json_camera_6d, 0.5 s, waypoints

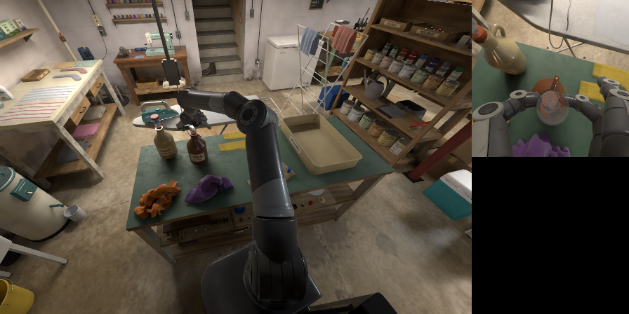R -257 -175 1033, -18 30 94, 90 -32 28, 30, tips 0 -27 157, 30 95 176, 0 26 159, -30 97 176. Camera 900, 0 -68 -73
{"arm": {"position": [-0.257, -0.175, 1.033], "rotation": [-0.388, -0.897, 0.210, 0.903, -0.324, 0.282], "gripper": 0.030, "thumb": [0.000, -0.027, 0.157], "index": [0.030, 0.095, 0.176], "middle": [0.000, 0.026, 0.159], "ring": [-0.030, 0.097, 0.176]}}

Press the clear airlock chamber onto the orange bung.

{"arm": {"position": [-0.257, -0.171, 1.037], "rotation": [-0.388, -0.898, 0.209, 0.903, -0.324, 0.282], "gripper": 0.015, "thumb": [0.000, -0.010, 0.149], "index": [0.030, 0.095, 0.176], "middle": [0.000, -0.003, 0.143], "ring": [-0.030, 0.097, 0.176]}}
